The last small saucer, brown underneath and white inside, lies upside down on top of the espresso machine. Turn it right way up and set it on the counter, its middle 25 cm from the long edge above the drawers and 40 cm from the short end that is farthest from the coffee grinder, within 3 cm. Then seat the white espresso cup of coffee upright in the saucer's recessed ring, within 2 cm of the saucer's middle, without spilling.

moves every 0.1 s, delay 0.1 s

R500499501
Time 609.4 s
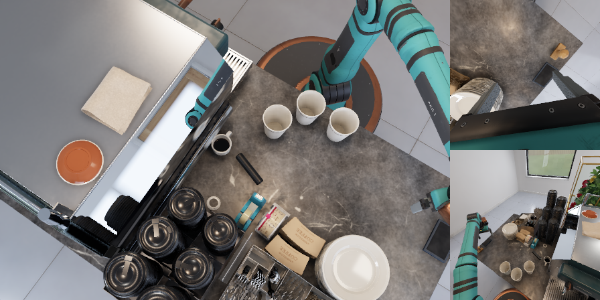C572 R638794304500600500598500520110

R493495502500500501500
R482490503500500503495
R465482504499501506500
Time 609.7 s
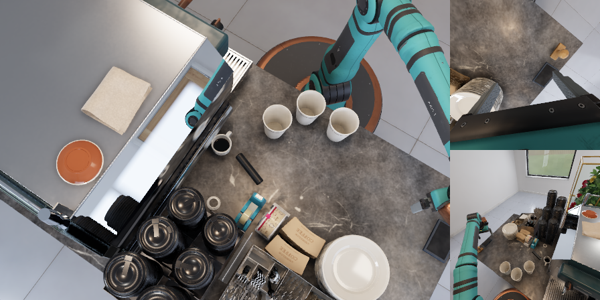C572 R637794304500600500598500520110

R449475505499502508496
R437469506499502511500
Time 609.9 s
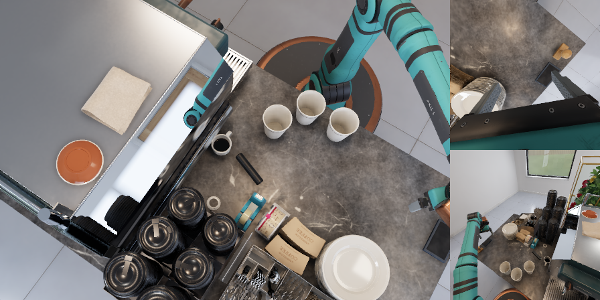C572 R632791305497600500598503520101

R430466507499502512496
R427464508499502513500
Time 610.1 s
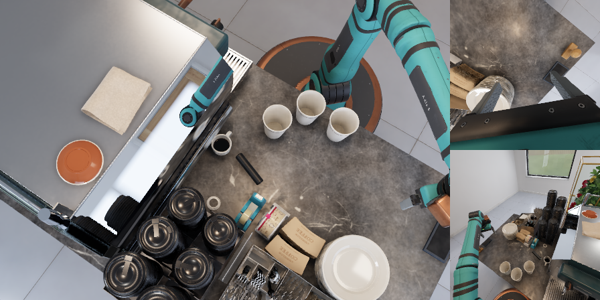C572 R622787305492600500598508518097

R426463508499502513496
R426463508499502513500
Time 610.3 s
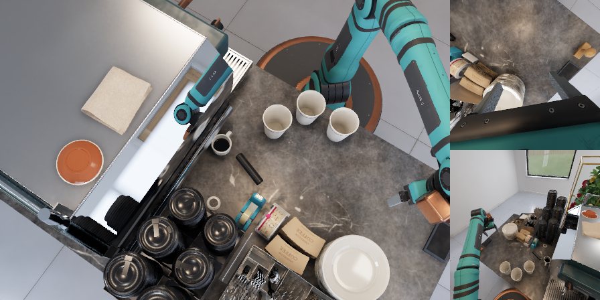C572 R611781307485599499597515517093

R426462508499502513497
R426463508499503513500
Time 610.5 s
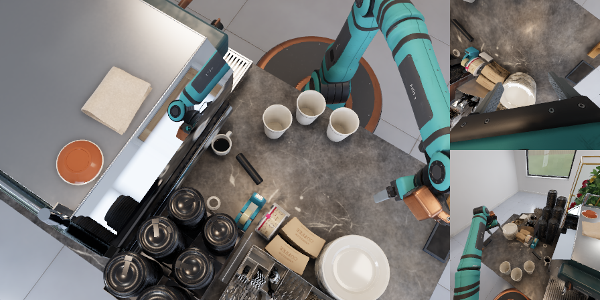C572 R600776308479598499596521516090

R426462508499503514496
R426462508499503514500
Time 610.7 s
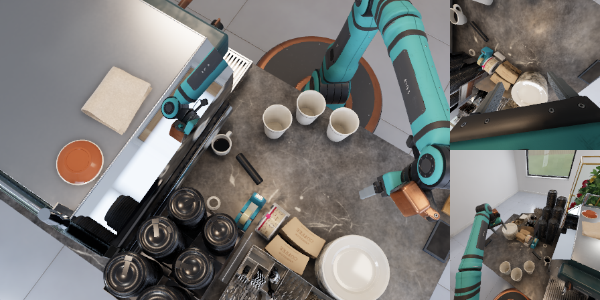C572 R589771309473596499595527515086

R426462508499502514496
R426462508499502513500
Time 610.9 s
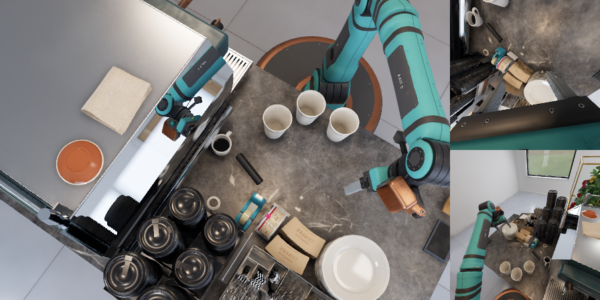C572 R578765310466594499593534513082

R426462509499502513497
R426462508499502514500
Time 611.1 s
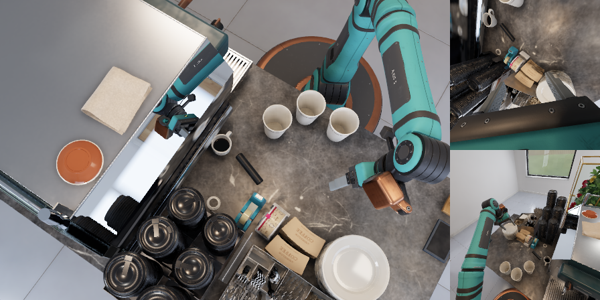C572 R564758311459591499591541512079

R426462508499502514496
R427462508499502514500
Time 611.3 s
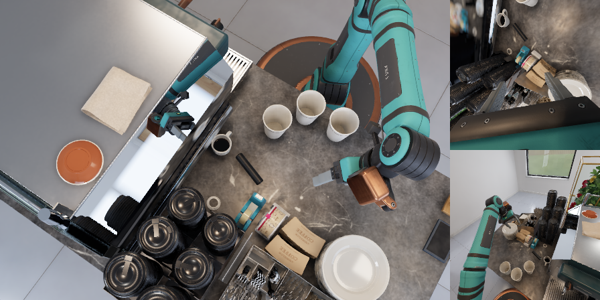C572 R556754312455589498588545511075

R427462508499502514496
R427461508499502514500
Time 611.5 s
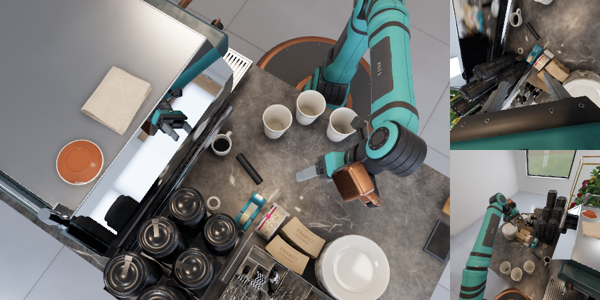C572 R544748313449586499585551510071

R427461509499503514497
R427461508499503513500
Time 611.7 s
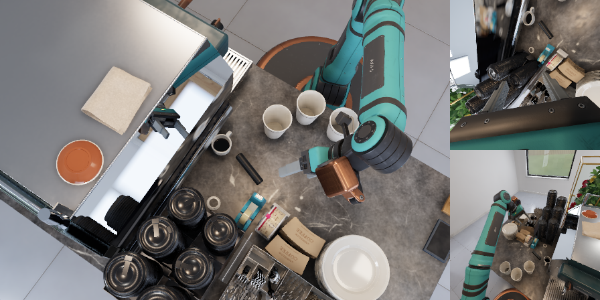C572 R533743314443582499582557509068

R427461508499503513496
R426461508499502514500
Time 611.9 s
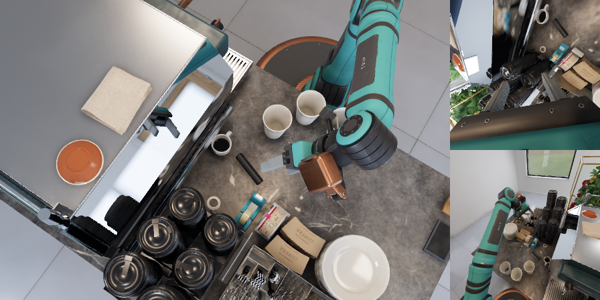C572 R522737315438578500578562507064

R426462508499502514496
R425464508499502515500
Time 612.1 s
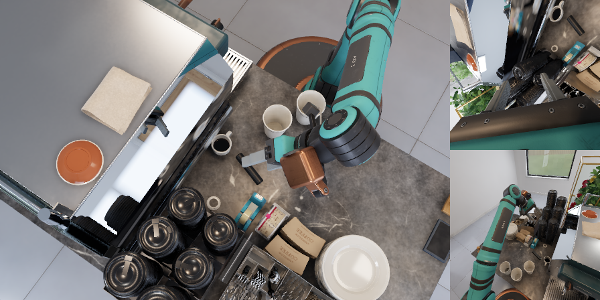C572 R511732316433574500574567506060

R425468507499502515496
R423472506499503516500
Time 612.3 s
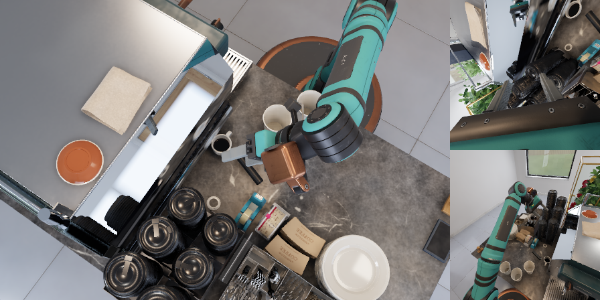C572 R500726317428569500569572505056

R422477505499503517496
R420482503499503517500
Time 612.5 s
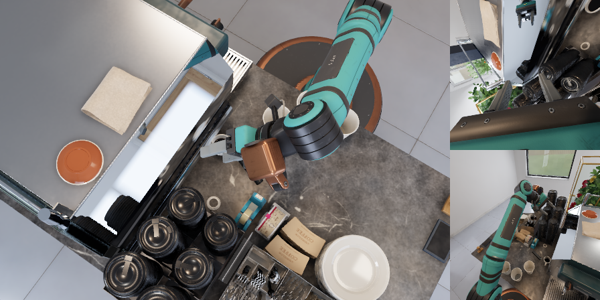C572 R488722318423564501564577504052

R420487502499503518497
R419492501499503518500
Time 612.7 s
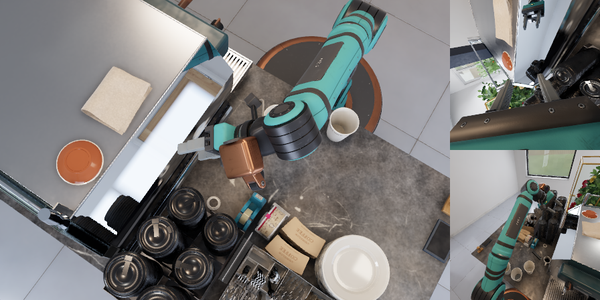C572 R476720319418557502557582502049

R420497500499503519496
R420499500499503519500
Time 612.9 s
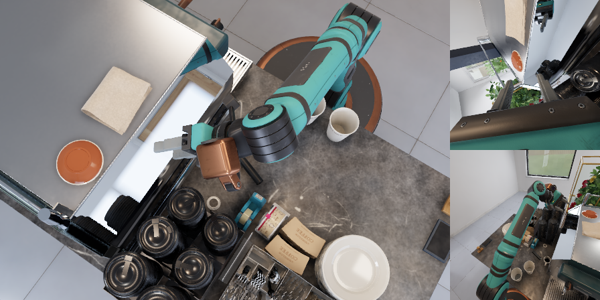C572 R464719319413550503550587501045

R420501500499503519500
R423503500499502517500
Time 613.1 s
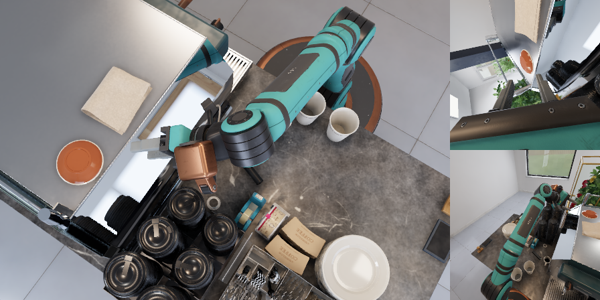C572 R452719319409541505541591500045

R426506501499502513500
R437508502499501509500
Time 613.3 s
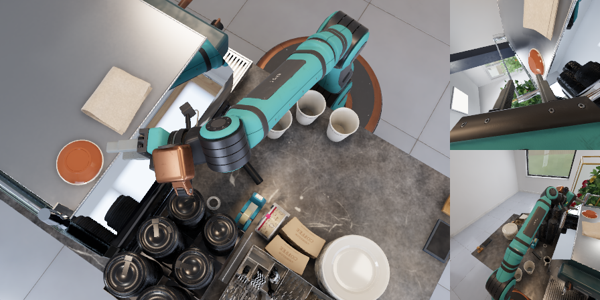C572 R440720318406533506533594499045

R450508503
R466506503
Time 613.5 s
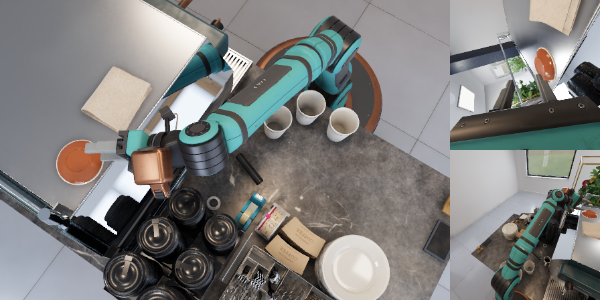C572 R429721319405529507529596498045

hold
hold
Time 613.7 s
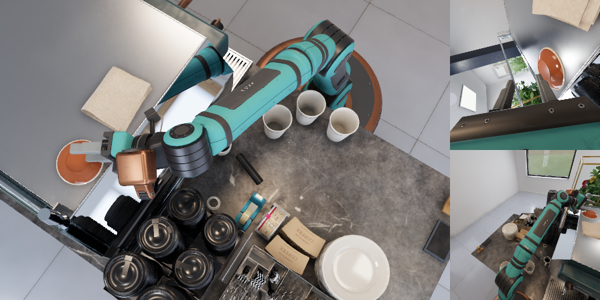C572 R423723319404528506528596498045

hold
hold
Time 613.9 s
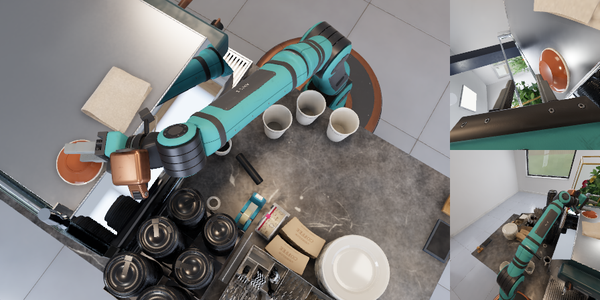C572 R423723319404528506527596498045

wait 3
R502497503
hold
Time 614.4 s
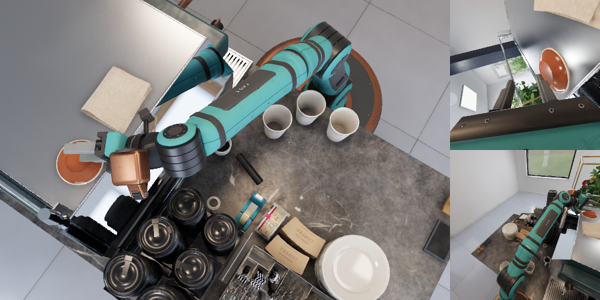C572 R423723319404528506527596498045

hold
R485500502
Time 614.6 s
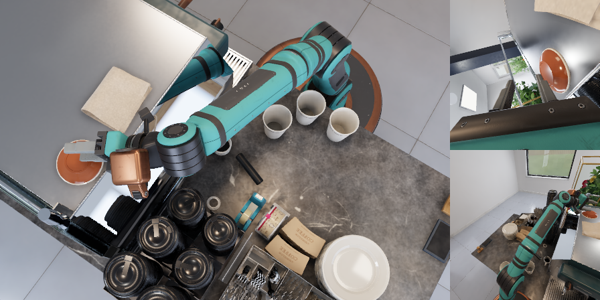C572 R423722319404528506527596498045

R469504502
R460508502
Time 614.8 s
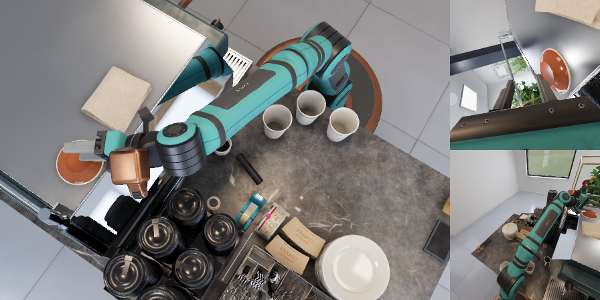C572 R420722319404528506527596498045

R462511502
R477511502
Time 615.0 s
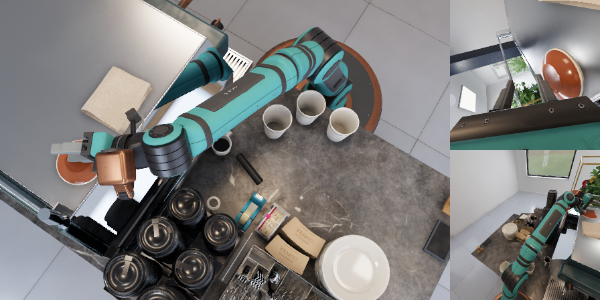C572 R412725319404528506528596498045

R489511502
R498509502
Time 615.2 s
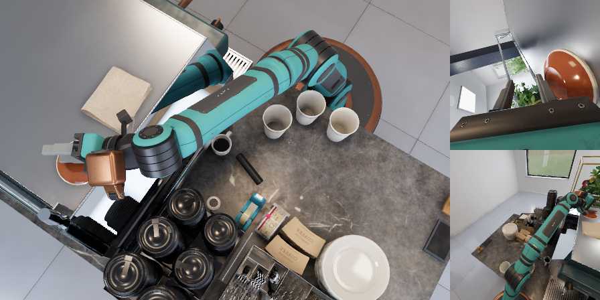C572 R410726319404528506528596498045

R503506502
R513502502
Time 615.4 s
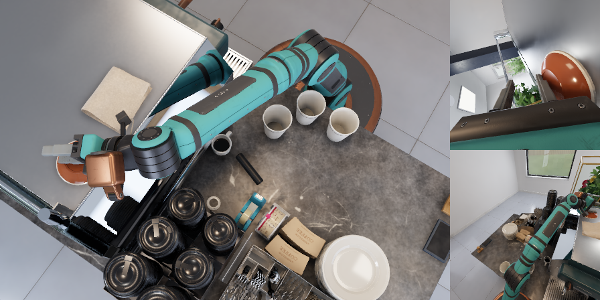C572 R410727319404527506527596498044

R522502501
R533501501
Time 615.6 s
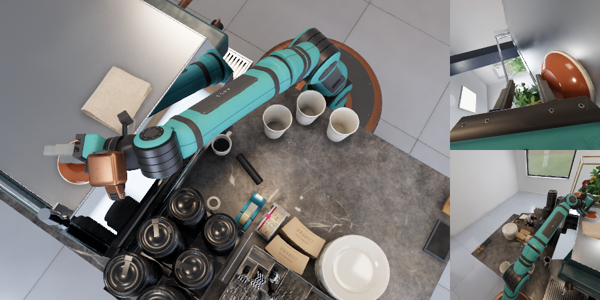C572 R413727320404527506527596498044

R538502501
R534502501
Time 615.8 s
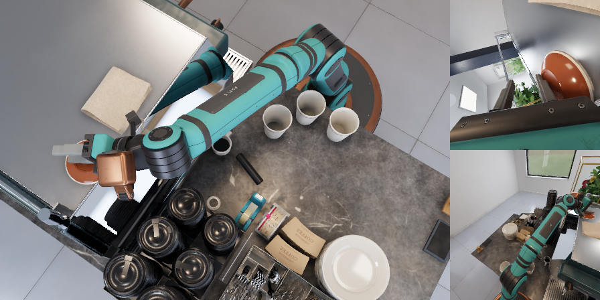C572 R418727320404527506527596498044

R526500501500500500500
R516493501500500503500
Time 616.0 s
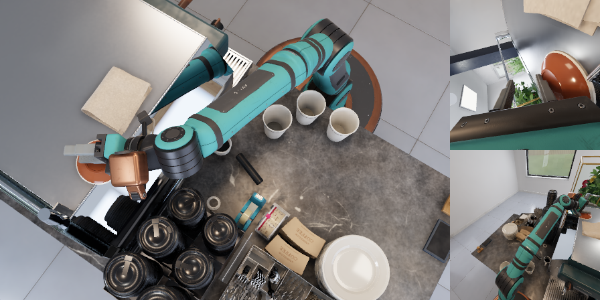C572 R423727320404527506527596498044

R511485500500500507500
R521483500501500511500
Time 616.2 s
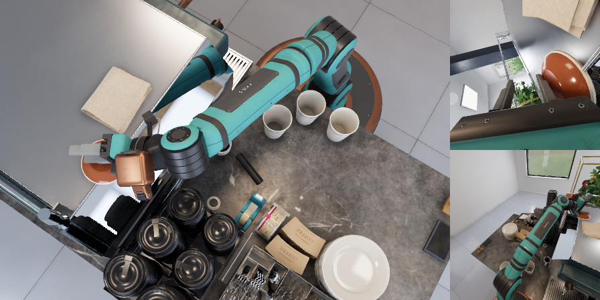C572 R425726319403523506523597498045

R534484500501500514475
R551494500501500515500
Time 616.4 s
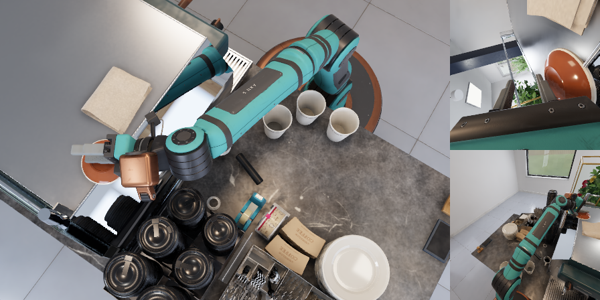C572 R428724319402518507518598499035

R560506499501500515500
R560518498500500514500
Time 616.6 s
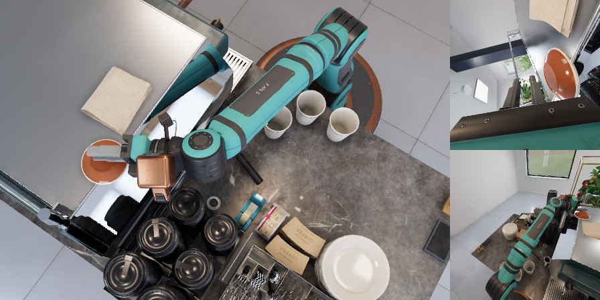C572 R439725319401508507508600500020

R552528498500500514500
R536535499500500514500
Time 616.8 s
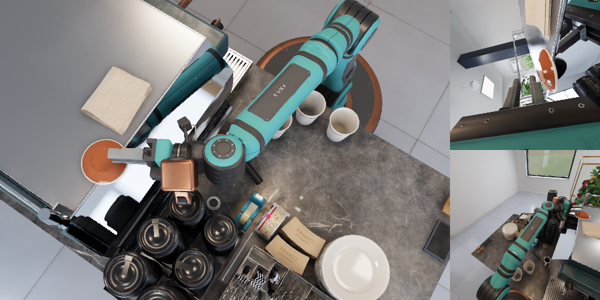C572 R445728318400502507502600500020

R521536500501499514500
R510527500
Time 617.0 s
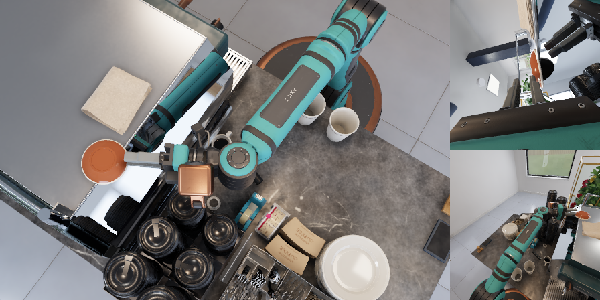C572 R449733318400495507495600500020

R505515501
R503506501500500502500
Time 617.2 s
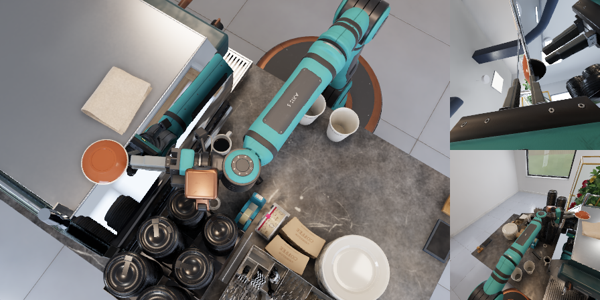C572 R450737318401490506490600501020

hold
R501499502
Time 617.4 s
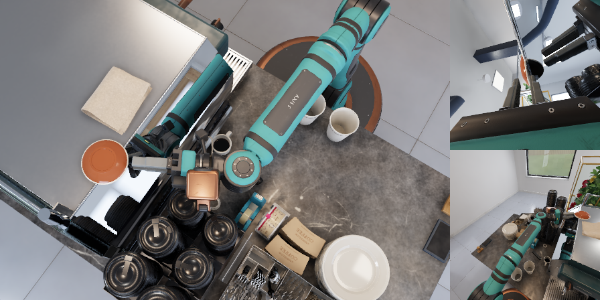C572 R451738318401490506490599501020

hold
hold
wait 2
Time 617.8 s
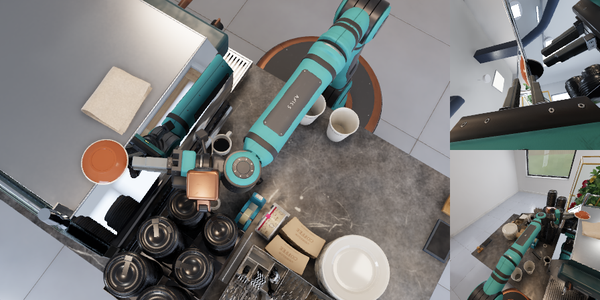C572 R450738318401490506490599501020

R500498502
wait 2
R494498503
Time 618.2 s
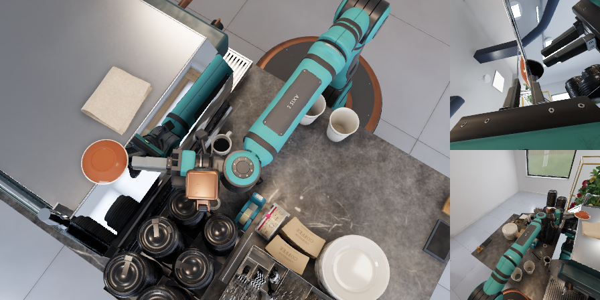C572 R450738318401490506490599501020

R488497503
R484497503
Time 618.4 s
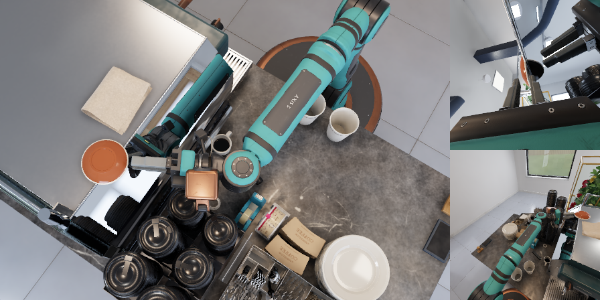C572 R449737318401490506490599501020

R485497502
R489497502
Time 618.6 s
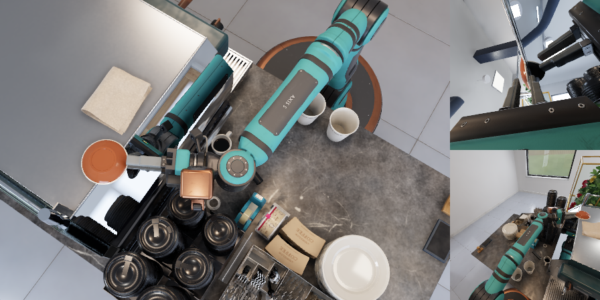C572 R446737318401490506490599501020

hold
hold
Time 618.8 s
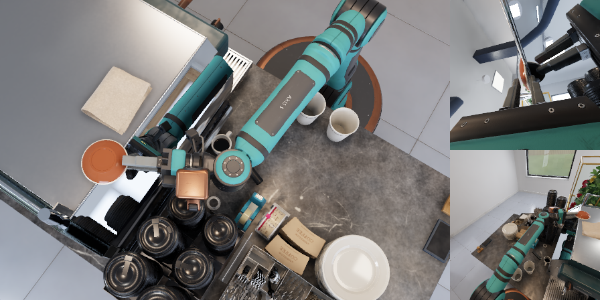C572 R445737318401490506490599501020

R500498502
R501498502500500500480
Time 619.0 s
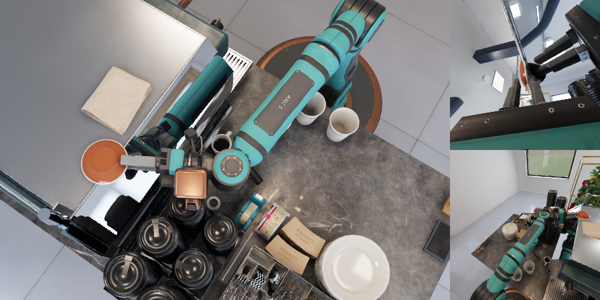C572 R444737318401490506490599501020

hold
hold
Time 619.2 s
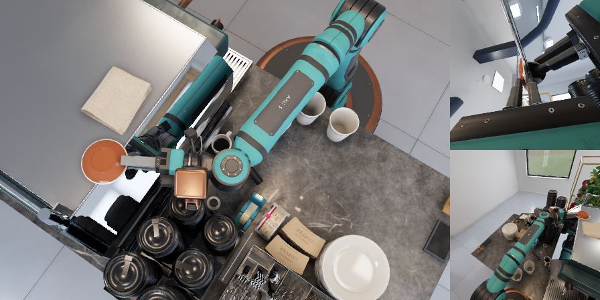C572 R444737318401489506489599501008

hold
R500500501
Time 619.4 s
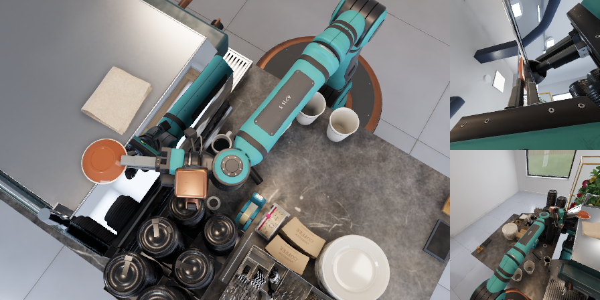C572 R444736318401488506488599500008

R500495501
R501487501
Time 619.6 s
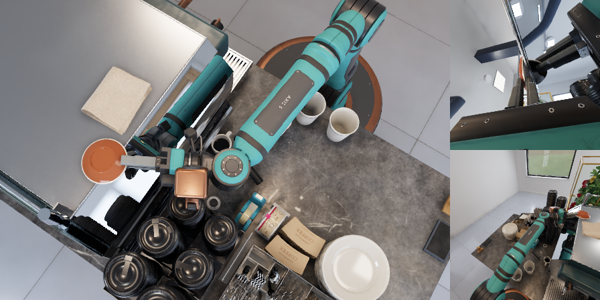C572 R444736318401488506488599501007

R503477500
R505470499
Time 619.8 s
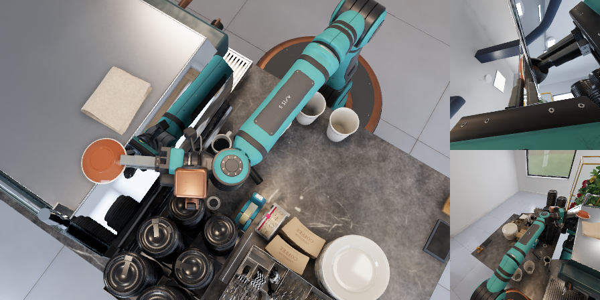C572 R444734318401488506488599501006

R506475498
R505482499
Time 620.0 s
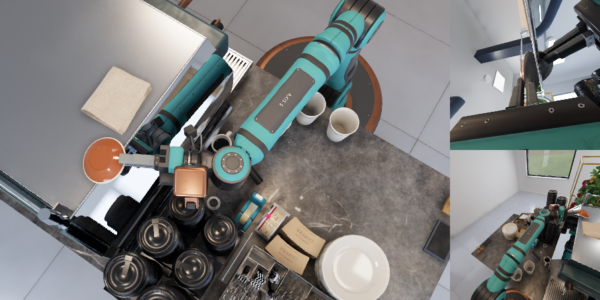C572 R445729318401490506490600501005

hold
hold
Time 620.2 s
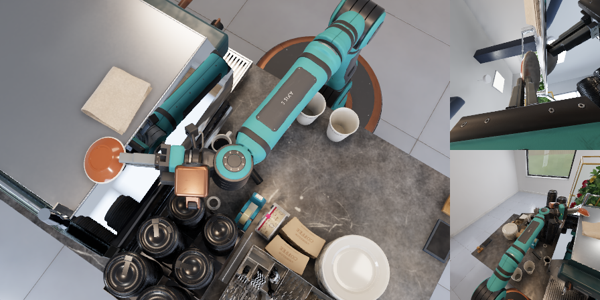C572 R446728317401490506490600501005

hold
hold
R513496501499500497500
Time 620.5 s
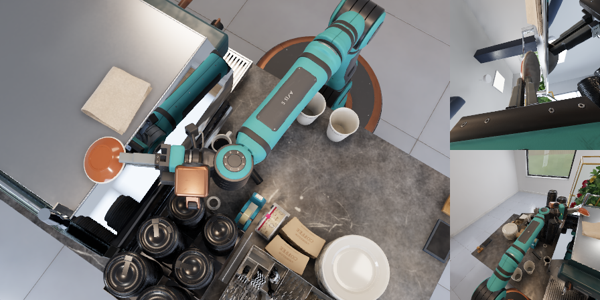C572 R446728317401490506490600501005

R526494501497501494500
R546490500495501488500
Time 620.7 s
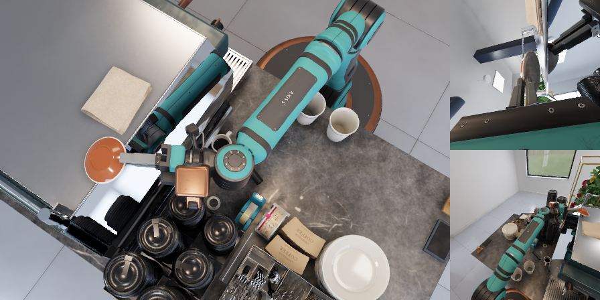C572 R448727317401492507492600500005

R563488499494502483500
R573488498493502479500
